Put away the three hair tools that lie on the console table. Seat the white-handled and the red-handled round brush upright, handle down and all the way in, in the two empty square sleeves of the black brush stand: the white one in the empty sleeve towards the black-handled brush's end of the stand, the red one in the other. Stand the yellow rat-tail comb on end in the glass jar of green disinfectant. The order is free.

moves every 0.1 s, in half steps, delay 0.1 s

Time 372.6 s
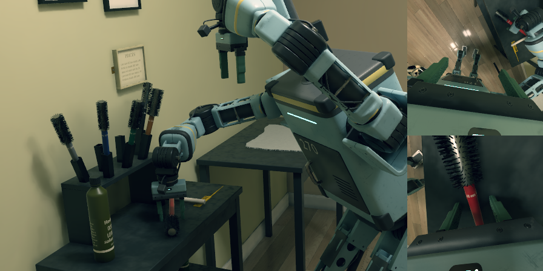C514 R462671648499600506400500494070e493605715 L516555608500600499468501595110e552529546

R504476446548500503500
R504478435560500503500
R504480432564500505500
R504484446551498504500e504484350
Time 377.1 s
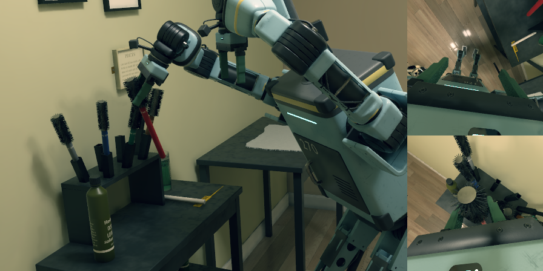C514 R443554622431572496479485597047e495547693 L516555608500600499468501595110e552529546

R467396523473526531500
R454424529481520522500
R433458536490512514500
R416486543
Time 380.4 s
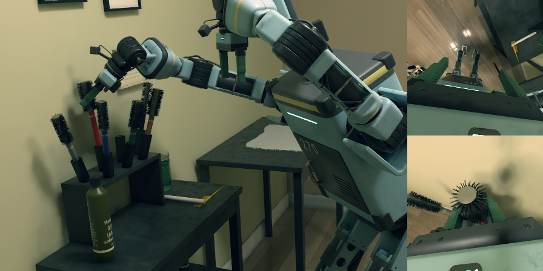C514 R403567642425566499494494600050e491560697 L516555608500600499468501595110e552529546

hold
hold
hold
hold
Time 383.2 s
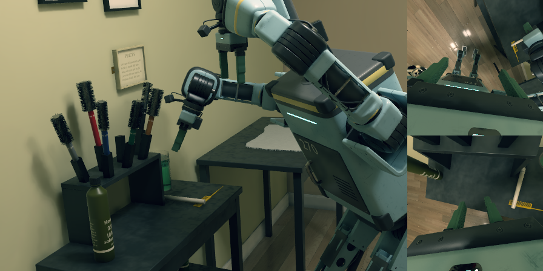C514 R471618652458590491510514598040e500581733 L516555608500600499468501595110e552529546

R510604568506524481500e526536538
R504598580506524484500
R496596587506522484500
R488588588504520485500
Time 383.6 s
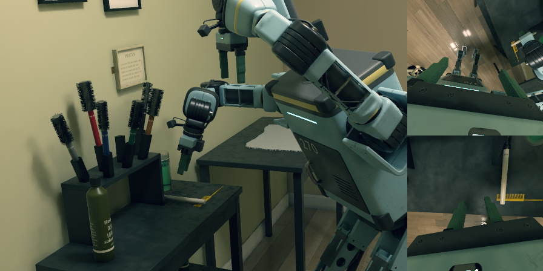C514 R473641667470595502529507595040e507589743 L516555608500600499468501595110e552529546

R482580587504518488500
R481572583503516491500
R487554562503512493500
R491534540504508495500
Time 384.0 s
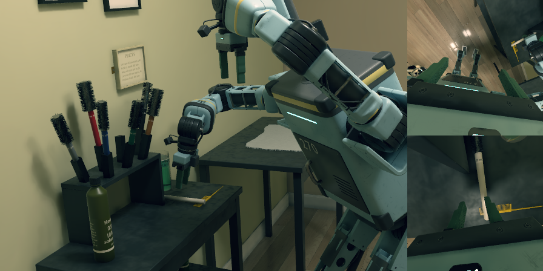C514 R469658685479598508542502591040e514592750 L516555608500600499468501595110e552529546

R495514518
R499504506
hold
hold
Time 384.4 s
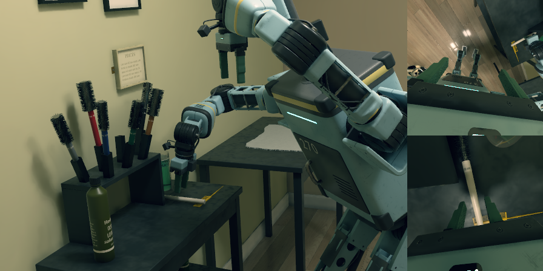C514 R468661689481598509544500590040e515593750 L516555608500600499468501595110e552529546

R499514496500502500500
R502530492
R503544493e489506491
R502550496e490512490
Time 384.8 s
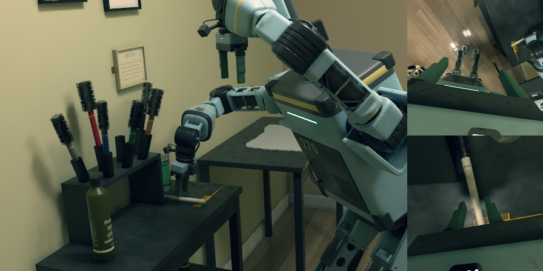C514 R468667688481598509545500589040e513594749 L516555608500600499468501595110e552529546

R501538497e495514493
R502524499e497506495
R500512500
hold
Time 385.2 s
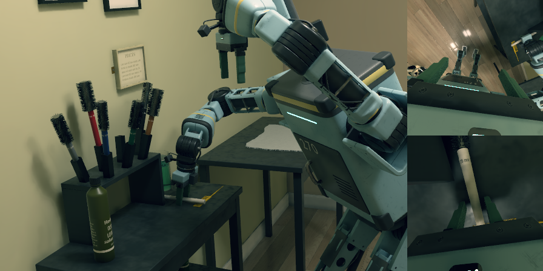C514 R468672687481598509545500589040e512596747 L516555608500600499468501595110e552529546

hold
R500504500500500500460
hold
hold
hold
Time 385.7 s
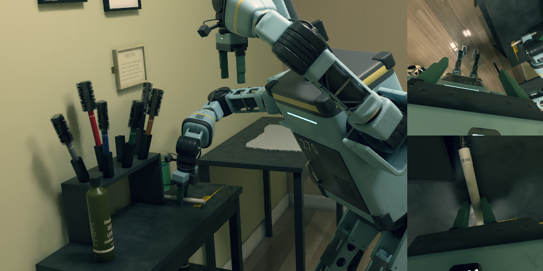C514 R468672687481598509545501589017e512596747 L516555608500600499468501595110e552529546

hold
hold
hold
R502494503
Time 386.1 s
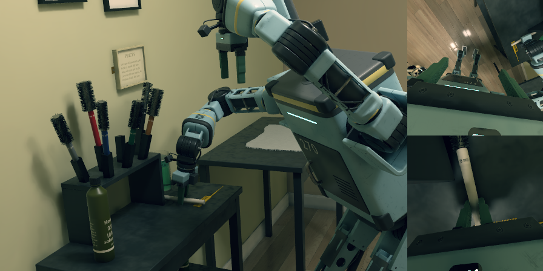C514 R468672687481598509545501589017e512596747 L516555608500600499468501595110e552529546

R507482503499500498500
R523462506495494493500
R550448512494486487500
R582442524493478478500
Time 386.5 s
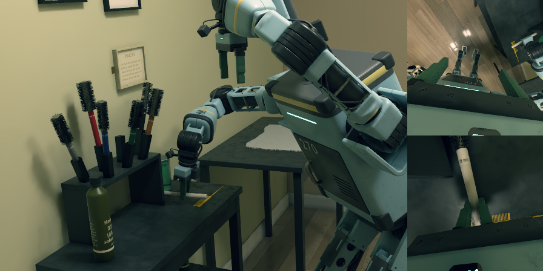C514 R474665689485599506540501592017e517593752 L516555608500600499468501595110e552529546

R605442530491472472500
R610444529489468469500
R601444523487464470500
R582448502482456471500
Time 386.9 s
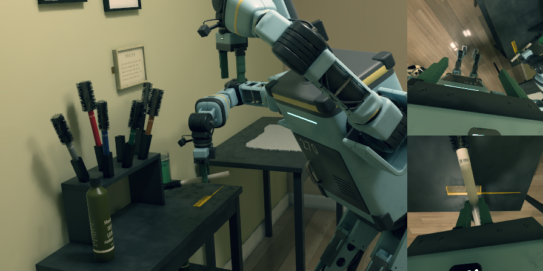C514 R499652695508600495513504599017e533588762 L516555608500600499468501595110e552529546

R559454479476446473500
R523466453474438479500
R490480429472434488500
R463500414474434501500e416508451
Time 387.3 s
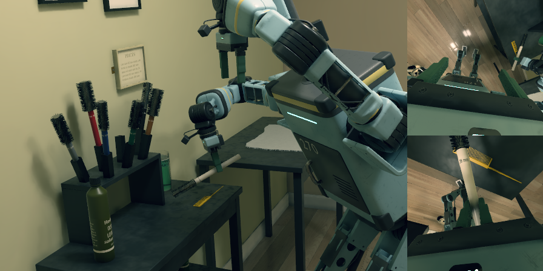C514 R503646686525596487473520594017e528588760 L516555608500600499468501595110e552529546

R447520405473434514500
R444538415479438526500
R450554430484442537500
R459572458488446547500
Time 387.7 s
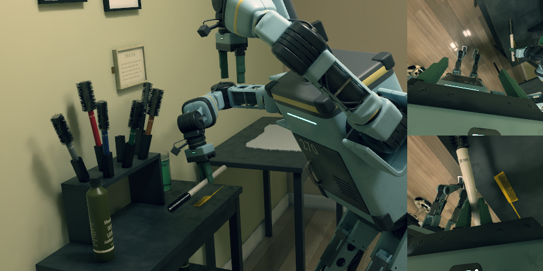C514 R492653667516597483429524566017e512591748 L516555608500600499468501595110e552530546

R469586483493454551500
R482582495497468541500
R492566503498482526500
R498542504499492513500
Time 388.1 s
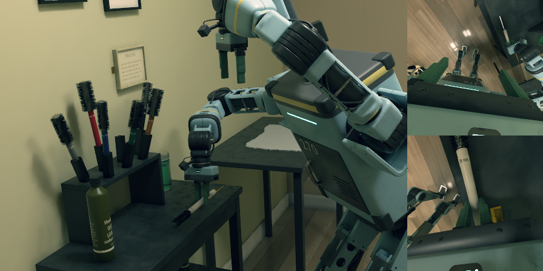C514 R487670665493598481411502545017e512597747 L516555608500600499468501595110e552530546

R499522503
R500508500
hold
hold
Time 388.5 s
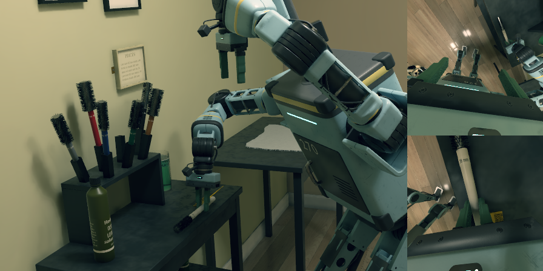C514 R487672665491598480410501544017e513598747 L516555608500600499468501595110e552530546

R501502502500500500515
hold
R498502501
hold
R494498495503500498519
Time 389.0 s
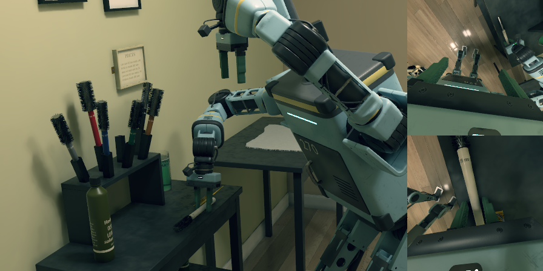C514 R487672665491598480410501544031e513598747 L516555608500600499468501595110e552530546

R490492485508500497500e475498474
R482484466516500492500e448496441
R473478446529500485500
R465478432541500482500
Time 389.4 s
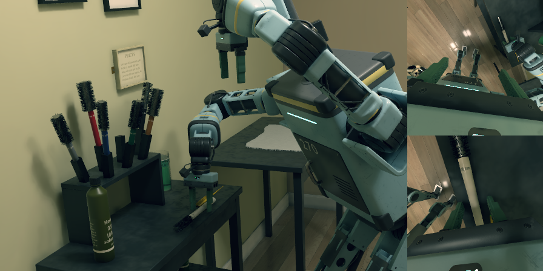C514 R484670660496599489410501545050e502598735 L516555608500600499468501595110e552529546

R461482425547500477500
R464488425551500475500
R469490434547498477500
R472490441543498481500
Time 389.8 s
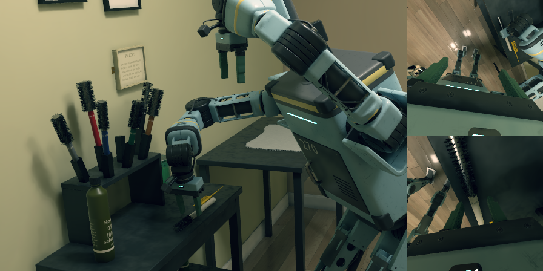C514 R476667644513596525411501545050e488598699 L516555608500600499468501595110e552529546

R474492448538500484500
R478494457530500487500e504494378
R484496470520500491500e508486409
R491496487
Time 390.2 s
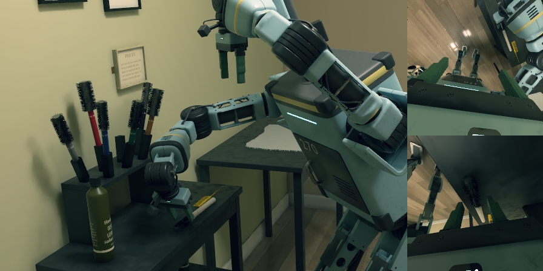C514 R471665634525584548410501544050e488597673 L516555608500600499468501595110e552529546

R496500498503500501500
hold
R500500500
R503502501
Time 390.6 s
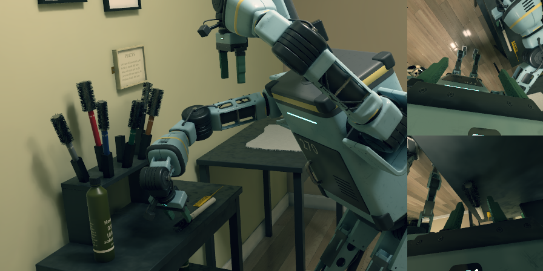C514 R471665633525582551410500545050e488597671 L516555608500600499468501595110e552529546

R506510505
R510520510e497498507
R510530510e499496503
R507532507
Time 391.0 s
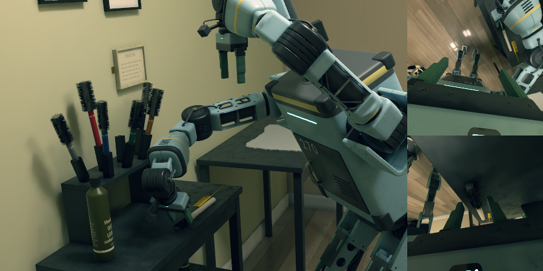C514 R472669634525582551410500545050e488597672 L516555608500600499468501595110e552530546

R505524504
R501516502
hold
R500506500500500500460
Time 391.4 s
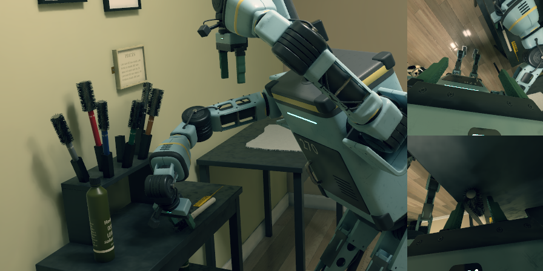C514 R473672635525582551411500545050e488599672 L516555608500600499468501595110e552529546

R500506500500500500460
R498506501498498501460
R499506503500498500468
R499506503500500500500
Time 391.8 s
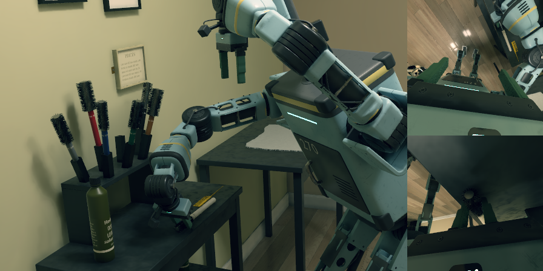C514 R473672634525583551410500544027e488599672 L516555608500600499468501595110e552529546

hold
hold
R499494503
R499476503
R497442502498504508500
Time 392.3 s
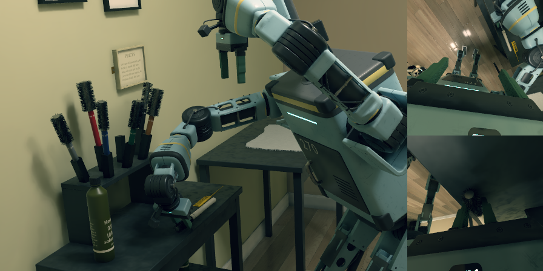C514 R473670635525583551410500544027e488597673 L516555608500600499468501595110e552529546

R495412506495508518500
R490392517491514530500
R484382523489518541500
R482378527488522547500
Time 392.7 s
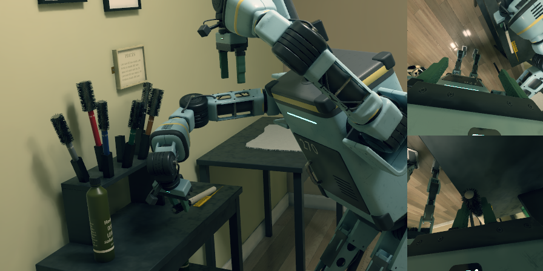C514 R471651637512589545415486551027e486581687 L516555608500600499468501595110e552529546

R482380527488522547500
R482380527486522546500e519420567 Le502500499
R482378527482522544500
R482378527478522542500
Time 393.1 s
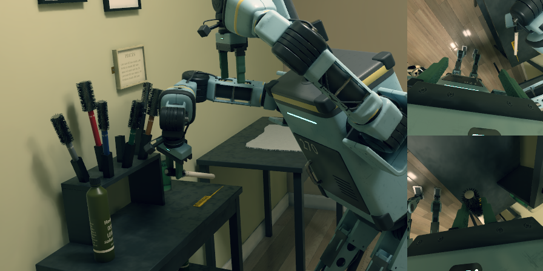C514 R467621644483593532437464569027e490564702 L516555608500600499468501595110e552529546

R481378525475522541500
R481378525472522541500
R481376525472522541500e538454556
R482374527469520540500e540460555
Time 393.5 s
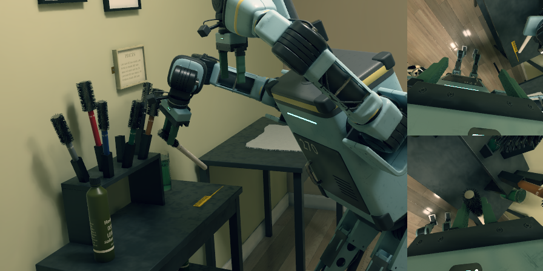C514 R463597649461590519459464584027e498554716 L516555608500600499468501595110e552529546

R482370527467520540500e539470553
R482372527463518535500e537480550
R483372524459516533500e535484544
R483374524459516533500e535484541
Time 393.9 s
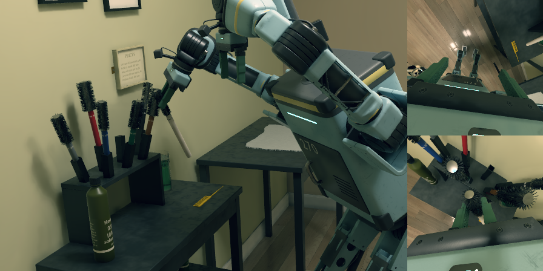C514 R460568655438578503480481596027e506549727 L516555608500600499468501595110e552529546

R483376524461514531500e523496530
R473392528465512526500e509510520
R458416534471510522500
R437452538483506514500
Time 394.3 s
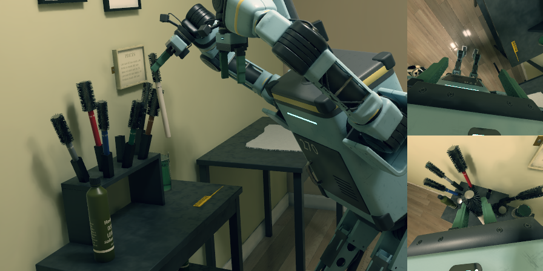C514 R455543661423562490492506599027e509549732 L516555608500600499468501595110e552529546

R421480544493504507500e487528506
R409498548
R403504547
R406506547
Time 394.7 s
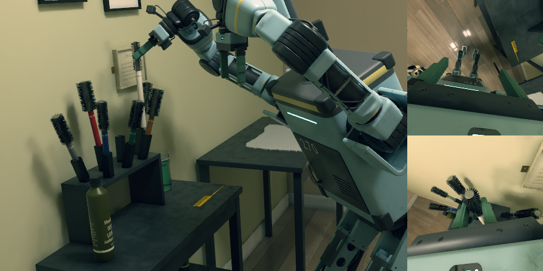C514 R434539672420558488494512599027e507554733 L516555608500600499468501595110e552529546

R417504542
R438502530
R462500519
R481500508
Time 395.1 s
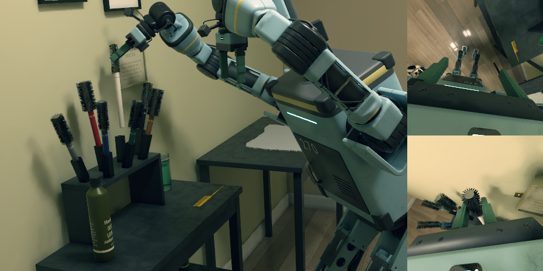C514 R420539679419558488494512599027e505556731 L516555608500600499468501595110e552529546

hold
hold
hold
R502508496
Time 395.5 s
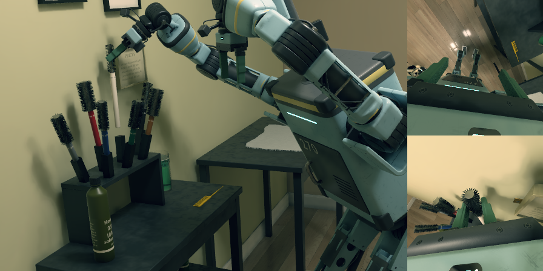C514 R419539679419558488494511599027e504556730 L516555608500600499468501595110e552529546

R504518492
R505526489
R507530488
R504530492
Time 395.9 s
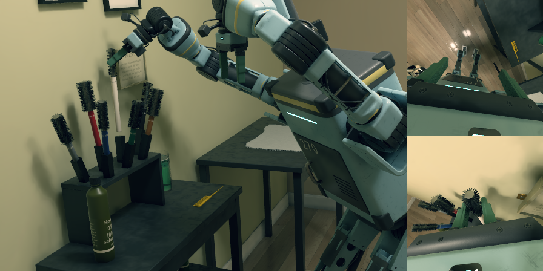C514 R421544677419558488494512599027e504558732 L516555608500600499468501595110e552529546

R502530496
R501536497
R501544497497500499500
R501554497
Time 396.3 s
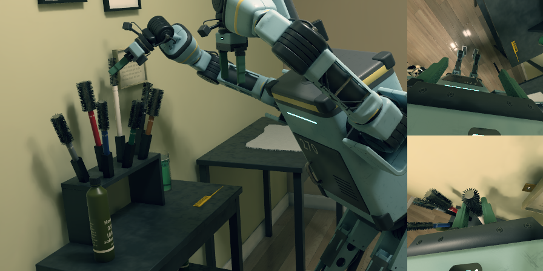C514 R421553677419558488494512599027e505562735 L516555608500600499468501595110e552529546

R501560494e509520520
R500556493
R501546494
R501530497
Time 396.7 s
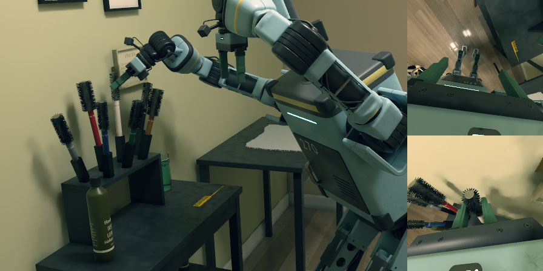C514 R421565675419558488494513599027e506567738 L516555608500600499468501595110e552529546

R501514497
R501506497
hold
hold
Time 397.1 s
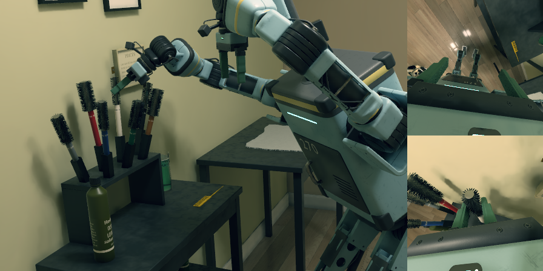C514 R421566675419557488494512599027e506567738 L516555608500600499468501595110e552529546

R499506498499498498523
hold
hold
R500500500
hold
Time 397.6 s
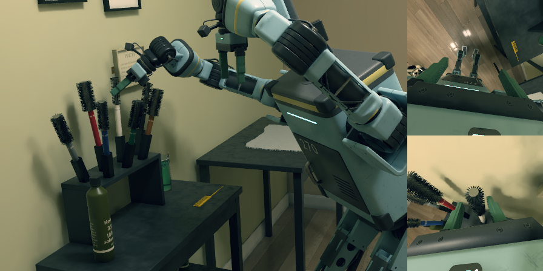C514 R421567675419558487493513599050e506568739 L516555608500600499468501595110e552529546

hold
hold
R508490502
R519478504
R537460504
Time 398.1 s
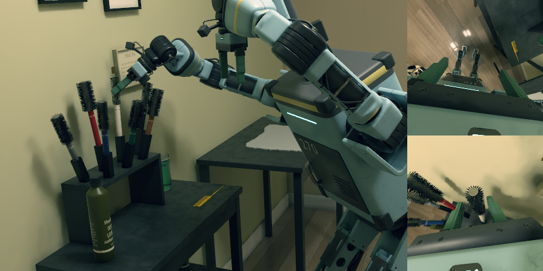C514 R423564675419558487493513599050e507567739 L516555608500600499468501595110e552529546

R552452501
R567458488
R578470476
R588484462
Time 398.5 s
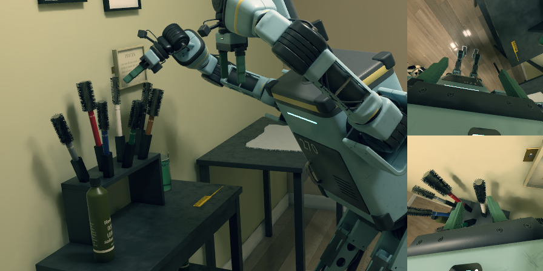C514 R437556673419557487493513599050e509564741 L516555608500600499468501595110e552529546

R595496452503494498500e505480497
R599514442508482494500e505482497
R598532438515468490500e502488496
R586560441525456483500
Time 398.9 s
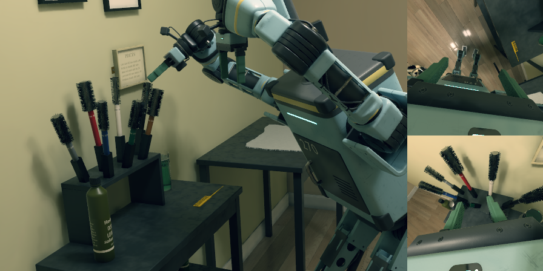C514 R461560660425563479477504597050e510561740 L516555608500600499468501595110e552529546

R571584452530452477500
R550606471534456475500
R535620488537462472500
R526628506535468469500e492528503
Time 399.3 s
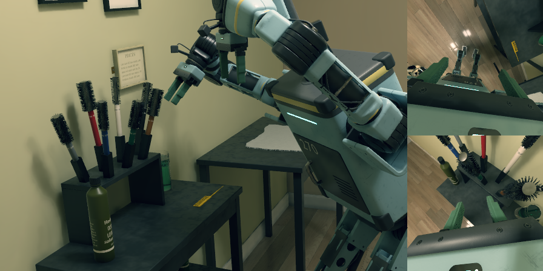C514 R471584655446581478447487584050e508565739 L516555608500600499468501595110e552529546

R521630520532474469500e497532509
R519630531529476471500e500536510
R516628538525478473500
R517622542521482474500
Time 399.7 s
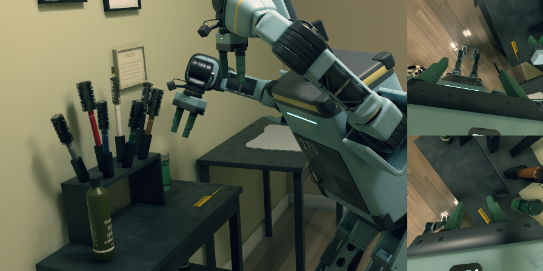C514 R475612662468594489431484570050e507573742 L516555608500600499468501595110e552529546

R518618544517484476500
R519612543514482478500
R522612546513482479500e517534522
R521614549511482480500e519528521
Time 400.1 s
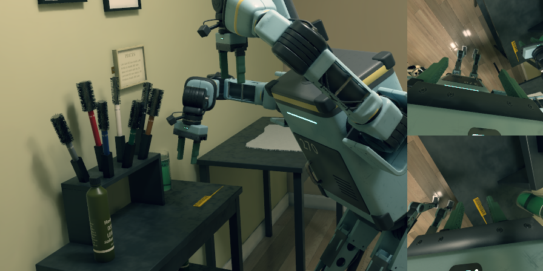C514 R478634670483598496421489560050e510582746 L516555608500600499468501595110e552529546

R523614547508480480500
R520610544505482482500
R521604541504482485500
R517576532503486491500
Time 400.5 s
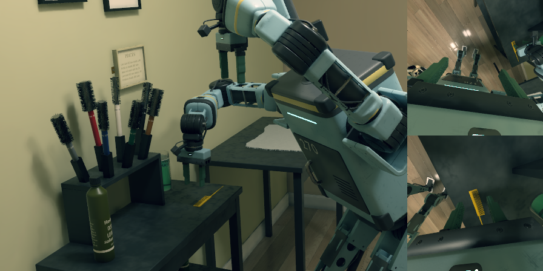C514 R482659680497600500412498548050e514589750 L516555608500600499468501595110e552529546

R511544519501492494500
R506520508501496497500
R501506502
hold
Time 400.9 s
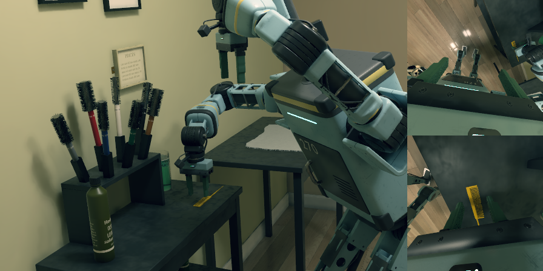C514 R484665682500600500410500544050e515590750 L516555608500600499468501595110e552529546

hold
R502510499
R503522498
R503534498
R503540498
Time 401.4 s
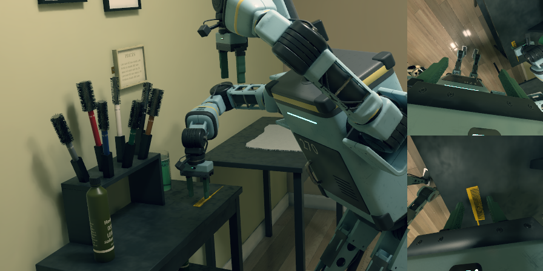C514 R484668682500600500410500544050e514592749 L516555608500600499468501595110e552529546

R502532499
R500518500
hold
hold
